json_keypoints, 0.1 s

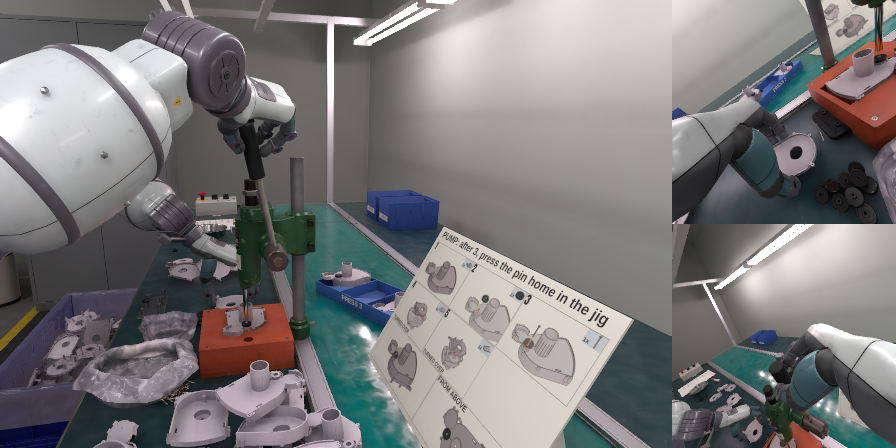R 780 -167 1193, -14 78 -62, 93 31 18, 19, tips 23 43 151, 31 83 155, 5 82 155. L 748 166 792, 9 -5 -99, -99 13 -10, 67, tips 23 -14 153, 34 -101 155, 8 -101 154. Base. Camera 724 -904 1231, 26 94 -23, 96 -27 1
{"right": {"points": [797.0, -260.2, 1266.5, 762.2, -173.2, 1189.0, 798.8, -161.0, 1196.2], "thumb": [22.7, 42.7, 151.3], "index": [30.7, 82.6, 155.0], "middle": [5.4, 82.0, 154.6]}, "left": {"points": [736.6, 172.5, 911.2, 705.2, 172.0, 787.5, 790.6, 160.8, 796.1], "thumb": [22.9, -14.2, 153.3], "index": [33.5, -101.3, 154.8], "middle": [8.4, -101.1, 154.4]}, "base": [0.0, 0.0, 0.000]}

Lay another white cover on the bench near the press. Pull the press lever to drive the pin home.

{"right": {"points": [848.1, -260.7, 1264.5, 807.9, -170.6, 1195.0, 831.0, -163.1, 1195.7], "thumb": [23.5, 60.5, 145.2], "index": [29.9, 67.2, 150.6], "middle": [6.1, 73.3, 152.0]}, "left": {"points": [736.6, 172.8, 910.4, 712.5, 171.3, 787.5, 783.2, 162.0, 794.7], "thumb": [23.6, -24.4, 153.0], "index": [33.1, -95.2, 154.5], "middle": [9.0, -96.6, 153.1]}, "base": [-0.1, -0.1, 0.000]}
